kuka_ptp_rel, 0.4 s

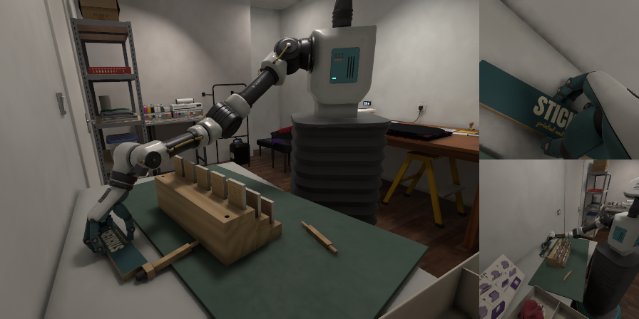R joints 31 40 45 36 -50 15, 495 -624 19, 5 19 -98, 77 -63 -8, 52, tips 15 13 124, 24 80 125, 7 80 125, -10 40 66, -22 39 59. Torso joints 438. Base. Camera 985 -224 387, -95 -15 -29, -14 99 -4

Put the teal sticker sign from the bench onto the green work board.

PTP_REL {A1 0.06, A2 -0.01, A3 -0.10, A4 0.01, A5 0.02, A6 -0.06}
GRIP(34.3)
SET_thumb({thumb_x 3.9, thumb_y 33.8, thumb_z -12.2})
SET_index({index_x -2.0, index_y -20.2, index_z -4.3})
SET_middle({middle_x -0.4, middle_y -19.2, middle_z -4.7})
SET_ring({ring_x 0.0, ring_y 0.0, ring_z -4.3})
SET_little({little_x 0.2, little_y -0.8, little_z -2.2})
